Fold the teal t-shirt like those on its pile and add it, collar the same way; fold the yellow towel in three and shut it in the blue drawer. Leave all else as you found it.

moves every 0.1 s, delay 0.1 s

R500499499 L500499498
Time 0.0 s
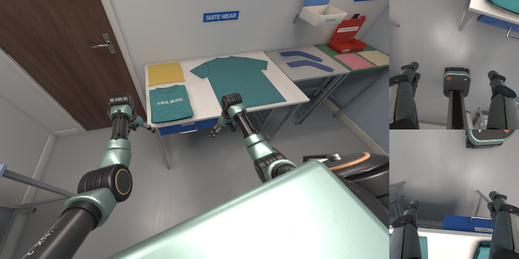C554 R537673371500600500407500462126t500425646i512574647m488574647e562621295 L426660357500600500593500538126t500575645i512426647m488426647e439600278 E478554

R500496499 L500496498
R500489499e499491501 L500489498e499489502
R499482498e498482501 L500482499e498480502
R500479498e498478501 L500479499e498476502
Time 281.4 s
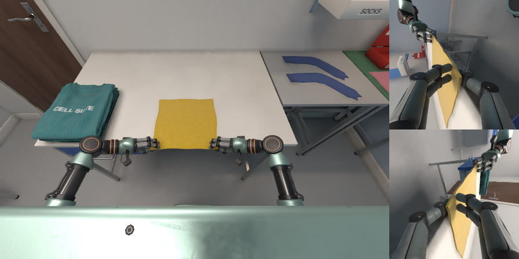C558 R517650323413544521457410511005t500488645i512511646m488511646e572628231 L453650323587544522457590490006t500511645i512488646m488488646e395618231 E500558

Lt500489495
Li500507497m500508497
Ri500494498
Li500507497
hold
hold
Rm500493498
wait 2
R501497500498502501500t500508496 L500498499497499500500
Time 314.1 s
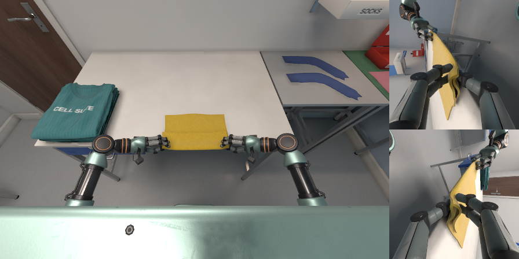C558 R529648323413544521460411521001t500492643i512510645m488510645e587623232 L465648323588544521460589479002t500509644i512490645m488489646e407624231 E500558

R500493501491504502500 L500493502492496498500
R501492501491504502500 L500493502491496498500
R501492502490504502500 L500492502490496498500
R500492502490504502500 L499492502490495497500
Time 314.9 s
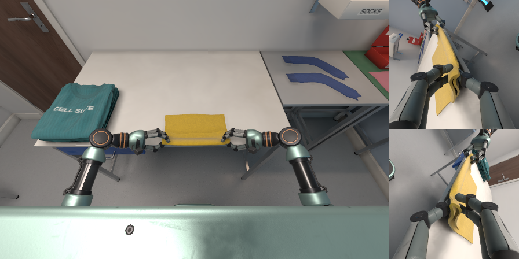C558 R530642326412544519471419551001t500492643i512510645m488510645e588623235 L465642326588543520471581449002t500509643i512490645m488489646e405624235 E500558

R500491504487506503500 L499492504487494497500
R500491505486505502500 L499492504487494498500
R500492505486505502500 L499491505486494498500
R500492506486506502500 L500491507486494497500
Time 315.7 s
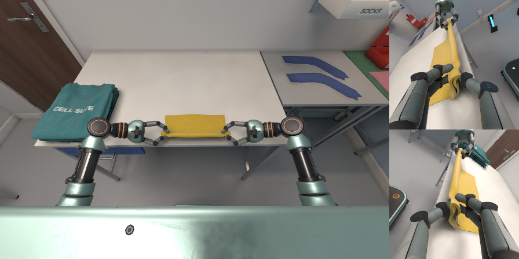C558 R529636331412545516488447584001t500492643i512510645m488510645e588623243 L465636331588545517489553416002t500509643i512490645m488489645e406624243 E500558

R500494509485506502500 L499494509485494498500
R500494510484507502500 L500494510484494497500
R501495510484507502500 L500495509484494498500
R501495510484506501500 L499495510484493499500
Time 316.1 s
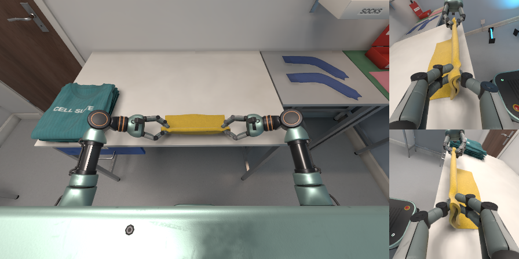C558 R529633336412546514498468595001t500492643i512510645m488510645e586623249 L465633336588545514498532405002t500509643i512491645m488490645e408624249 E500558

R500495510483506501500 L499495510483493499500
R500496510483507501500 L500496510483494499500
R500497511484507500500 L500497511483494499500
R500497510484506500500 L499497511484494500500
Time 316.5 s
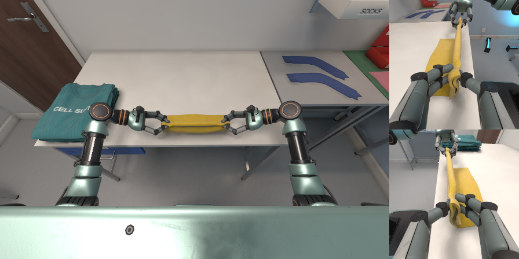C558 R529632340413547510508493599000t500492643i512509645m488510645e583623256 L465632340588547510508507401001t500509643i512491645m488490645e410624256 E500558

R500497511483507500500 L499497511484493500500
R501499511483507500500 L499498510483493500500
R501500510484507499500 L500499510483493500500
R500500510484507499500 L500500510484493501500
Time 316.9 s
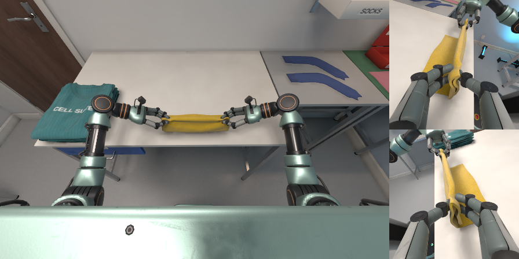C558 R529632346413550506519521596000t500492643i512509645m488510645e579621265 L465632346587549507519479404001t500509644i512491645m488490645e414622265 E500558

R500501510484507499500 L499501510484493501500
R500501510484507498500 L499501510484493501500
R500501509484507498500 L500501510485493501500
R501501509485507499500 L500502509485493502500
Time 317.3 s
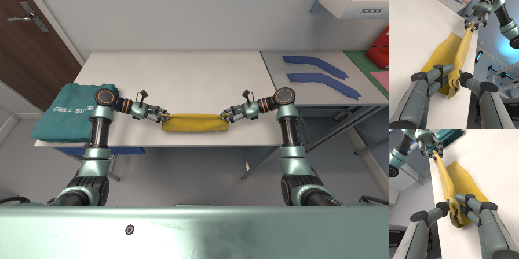C558 R529633351415552503530544585000t500492643i512509645m488510645e576620271 L465633351586552503529457415001t500509644i512491645m488490645e417620271 E500558

R501502509485507498500t500508497 L500502508485493502500
R500503508485508498500 L499502508485492502500
R500503507486508497500 L499503508485492502500
R501503507487508497500t500509496m500492497 L499504507486492502500
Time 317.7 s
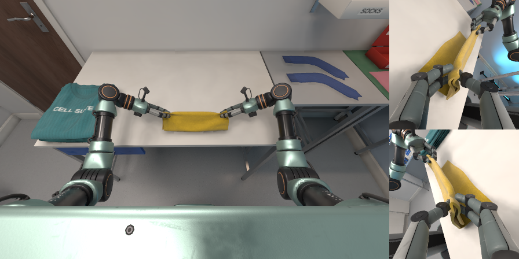C558 R529634354416554500538559571000t500492644i512509645m488510645e574618275 L465634354584554501539442428001t500509644i512491645m488490645e418619275 E500558

R501504507487508497500i500494497 L500504507487493503500
R500505507487507498500 L500505506487493503500
R500505506487507498500i500494498 L499505506487493502500
R500505505488507497500 L499505506488493502500
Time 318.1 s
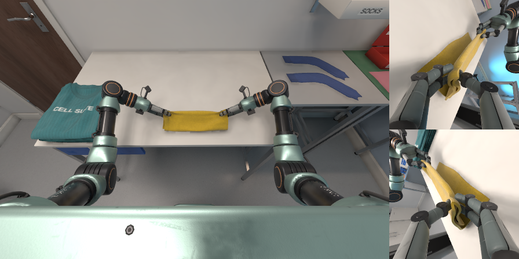C558 R529637358418557498548571551000t500493644i512509645m488510645e572616280 L465637358582557498548429448001t500509644i512491645m488490645e421617280 E500558

R501505505489507497500 L499504505489493503500
R501504504489507497500 L500504504489493503500
R501504504490507497500 L500504504490493502500
R500504504490507497500i500494497 L499504504491493502500
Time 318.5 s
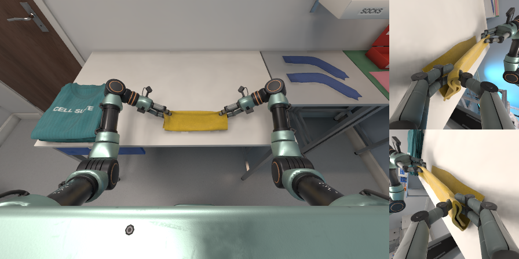C558 R529639360420560497555576536000t500492644i512509645m488510645e571615282 L465639360580559497555424464001t500509644i512491645m488490645e422615282 E500558

R500504503491506497500 L499504503491494503500
R500504502492506498500 L499504503492494503500
R501504502493506498500 L499504502492494502500
R501503502493505498500 L499503502493495502500
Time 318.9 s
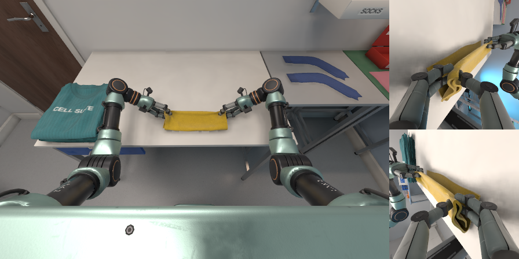C558 R529642362422562496561577518000t500492644i512509645m488510645e569613285 L465642362578562496560422482001t500509644i512491645m488490645e424614284 E500558

R501503502493504498500 L499503502494496502500
R501503502494504498500 L499503502494496502500
R501502501495504498500 L499503501495496502500
R501502500496503498500 L499502500496496501500
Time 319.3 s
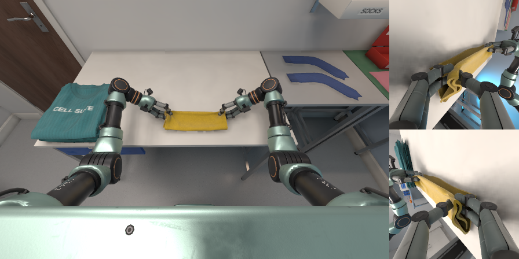C558 R529644363423564495563577507000t500492644i512509645m488510645e568612286 L465644363577564495563423493001t500509644i512491645m488490645e425613286 E500558

R501501499498502499500
R501499499
L498499499500500501500
hold
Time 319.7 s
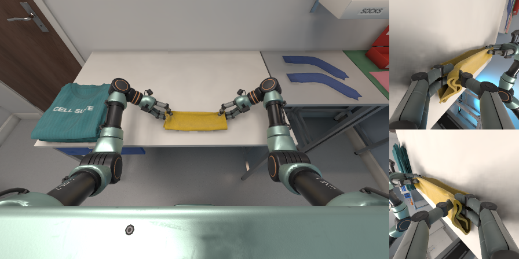C558 R529644363423564495564577504000t500492644i512509645m488510645e568612286 L465644363577564495564423495001t500509644i512491645m488490645e425613286 E500558

hold
R500498500 L500498500
R499498500m500492497 L501497500
R499497500t500508497i500495498m500493498 L501497500
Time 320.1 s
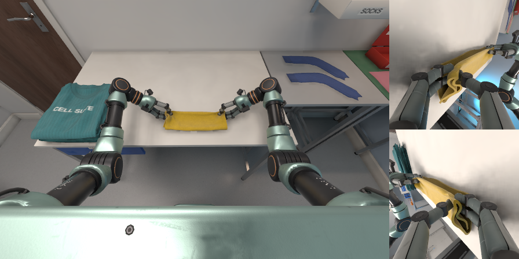C558 R529644363424564495564577504000t500493644i512509645m488510645e568612287 L466644363576564495564423496001t500509644i512491645m488490645e425613286 E500558

R498496499t500507497 L502496499
R498496499t500504498i500497499m500495498 L502496499t500494498i500504499m500505499
R498497499t500497500i500502500m500501499 L502496499t500502500i500498500m500499500
R498496499t500492502i500505501m500505501 L502496499t500507502i500495501m500496501
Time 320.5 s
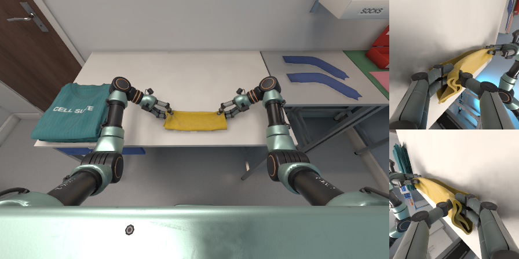C558 R528643363424564495564577505001t500492644i512510646m488510646e567612287 L466643363576564495564424495002t500509644i512490646m488490646e426613287 E500558

R498496499t500492502i500506501m500506501 L502497499t500508502i500493501m500494501
Rt500491502i500507501m500507501 Lt500509502i500492501m500493501
R499498499t500495500 L501497499i500495501
R499497499t500495500i500504500m500504500 Lt500504500i500496500m500496500
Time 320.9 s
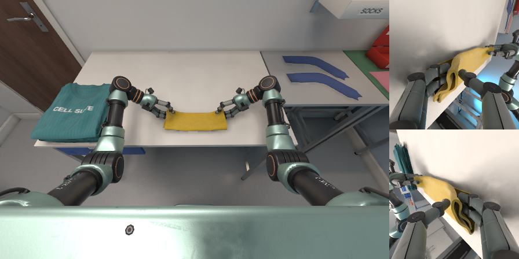C558 R527642363424564495564577504017t500482646i512517647m488517647e567612287 L467642363576564495564423495018t500519646i512483647m488483647e426613287 E500558

hold
hold
Rt500497500i500503500m500503500 L500498499t500503500i500497500m500497500
Rt500498500
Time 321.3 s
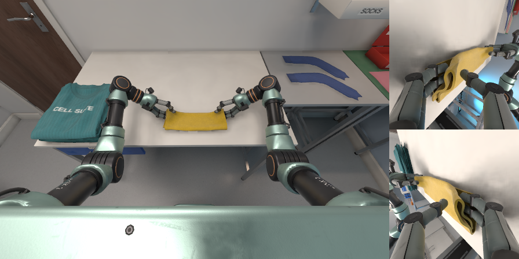C558 R527642363424564495564577505023t500479646i512519647m488519647e567612287 L467642363576564495564423495023t500521646i512480647m488481646e426613287 E500558

Lt500502500
hold
Rt500499500i500501500m500501500 Lt500501500i500499500m500499500
R501498499 L499499499
R503498499 L498499499
R505499499 L495499498
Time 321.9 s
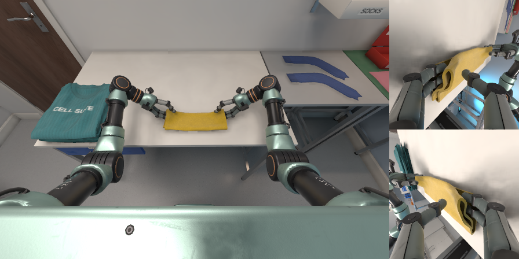C558 R528642363424564495564577505027t500477646i512522647m488522647e567612287 L467642363576564495564423495028t500523646i512478647m488478647e426613287 E500558

R508499499 L492499498
R509499499 L490499499
R510499499i500501500m500501500 L489499499m500499500
R510499499 L490499499
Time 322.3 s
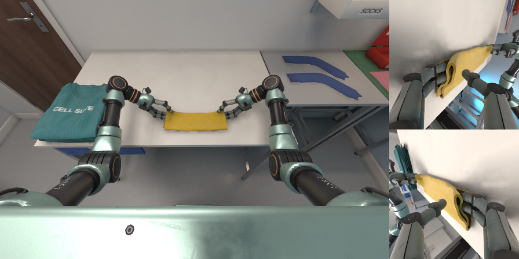C558 R531642363424564495564577505028t500477646i512522647m488522647e569612287 L463642363576564495564423495028t500523646i512478647m488478647e424613287 E500558

R509499499 L491499499
R509499499 L492498499
R508498499 L492498499
R508498499 L492498499
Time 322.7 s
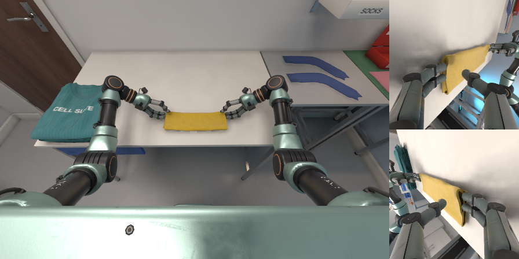C558 R535642363424564495564577504029t500477646i512523647m488523647e571611287 L459641363576564495564423496029t500523646i512478647m488477647e421612287 E500558

R508498499t500499500 L492498499t500501500i500499500
R508498499 L492498499
R508498499 L492499499
L495499499
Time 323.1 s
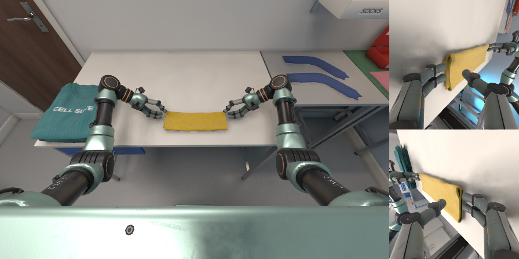C558 R539641363424564495564577505029t500476646i512523647m488523647e574610287 L455641363576564495564423495030t500524646i512477647m488477647e419611287 E500558

hold
hold
hold
B496500500
B485500500
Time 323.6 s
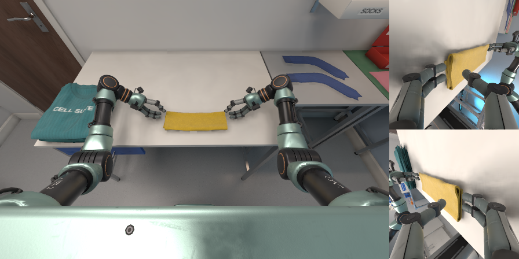C558 R539641363424564495564577505029t500476646i512523647m488523647e574610287 L455641363576564495564423495030t500524646i512477647m488477647e418611287 E500558

R500498497 B470499500
B456498501
B447498501
B444498501
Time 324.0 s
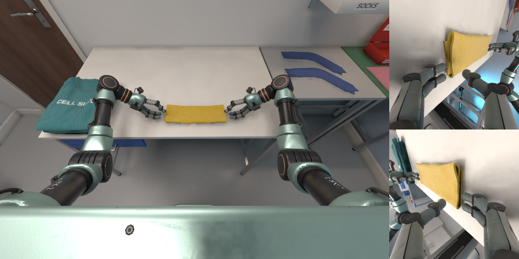C558 R539641362424564495564577504029t500476646i512523647m488523647e575610288 L455641362576564495564423496030t500524646i512477647m488477647e418611288 E500558

B447498501
B455499501
B469499500
B483499500
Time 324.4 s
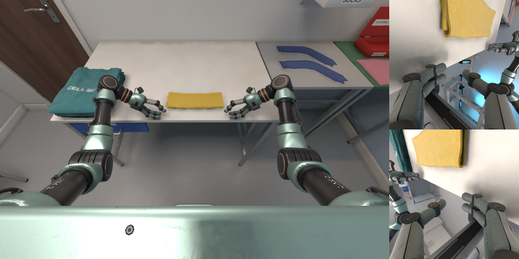C558 R539641364424564495564577505029t500476646i512523647m488523647e574610289 L455641364576564496564423495030t500524646i512477647m488477647e418611289 E500558

hold
hold
hold
hold
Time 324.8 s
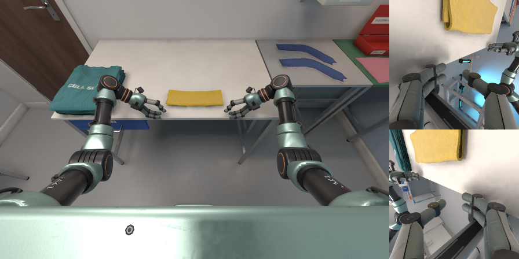C558 R539642363424564495564577504029t500476646i512523647m488523647e574610287 L455642363576564495564423496030t500524646i512477647m488477647e418611287 E500558

hold
hold
hold
hold
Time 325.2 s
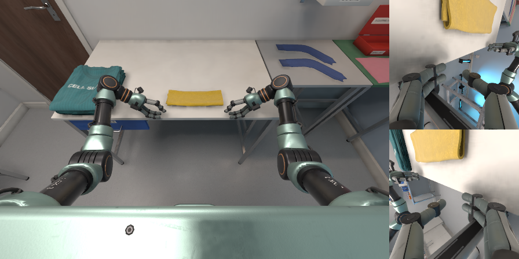C558 R539641363424564495564577505029t500476646i512523647m488523647e574610287 L455641363576564495564423495030t500524646i512477647m488477647e418611287 E500558

hold
hold
R500497498502499500500 L499498496502500501500
R500496499505498499500i500501500 L499498494505501501500
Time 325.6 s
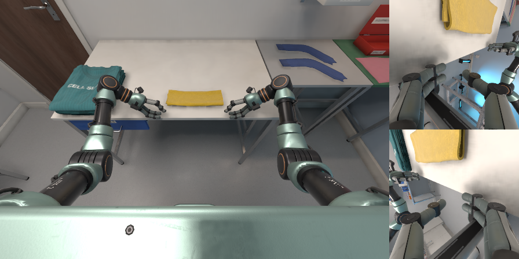C558 R539641363424564495564577506029t500476646i512523647m488523647e574610287 L455641363576565496565424495030t500524646i512477647m488477647e418611286 E500558

R500496499506497499500 L498498494507501502500
R500495499507497499500 L497497494507501502500
R500495500508497499500 L497497493508501502500
R499495500509497499500 L497498492509501503500m500499500
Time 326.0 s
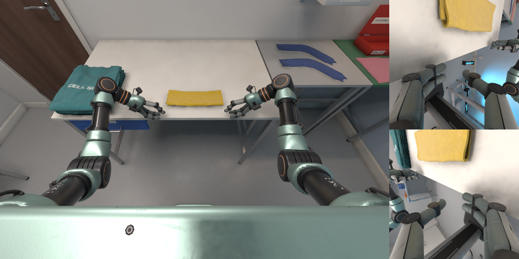C558 R539640363425566498565575515030t500476646i512523647m488523647e575611286 L454640361574567501566426487030t500524646i512477647m488477647e417614283 E500558

R499495500509496498500 L496498491509501503500
R499494501510496498500t500499500m500501500 L495497490510501503500
R498493501511495499500 L494497490511501503500
R499493501511495499500 L494498490512501503500
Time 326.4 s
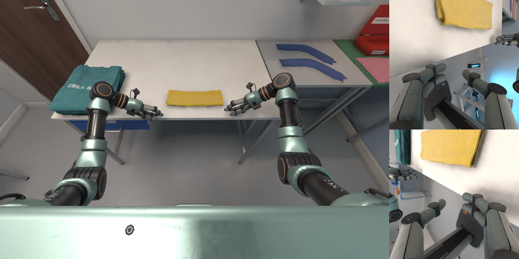C558 R539638364426568503565570529031t500476646i512523647m488523647e575612284 L452640358571570510570433475031t500524646i512477647m488476647e414617275 E500558

R499493501512495498500 L493499490512502503500
R498494502513495498500i500501500 L493498490512502504500
R498494503513494498500 L492498489513501504500
R498494503513494498500 L491499489514501504500
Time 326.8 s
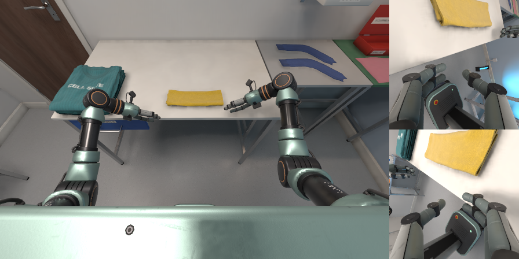C558 R538635366428569510564561546031t500475646i512524647m488524647e575613283 L449639354567571521572442462031t500524646i512477647m488476647e409620266 E500558

R498493503514494498500 L490499489515502504500
R497494503514494498500t500499500m500501500 L490498490515502504500i500499500
R497494504515494498500 L489499490515502505500
R497495504515493498500 L488499490515502505500
